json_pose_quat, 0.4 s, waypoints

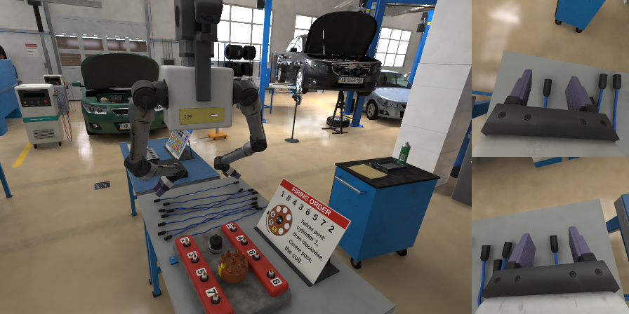R -233 -204 73, 9 -76 -64, -99 -12 0, 60. L -300 346 73, -9 76 -64, 99 12 0, 60. Base. Camera 1182 -300 849, -85 37 -37, 38 92 4
{"right": {"position": [-0.233, -0.204, 0.073], "rotation": [0.281, 0.678, -0.601, 0.317], "gripper": 0.060}, "left": {"position": [-0.300, 0.346, 0.073], "rotation": [0.316, -0.603, -0.677, -0.280], "gripper": 0.060}, "base": [0.000, 0.000, 0.000]}

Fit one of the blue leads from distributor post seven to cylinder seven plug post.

{"right": {"position": [-0.231, -0.204, 0.020], "gripper": 0.027}, "left": {"position": [-0.299, 0.347, 0.020], "rotation": [0.317, -0.600, -0.680, -0.279], "gripper": 0.027}}
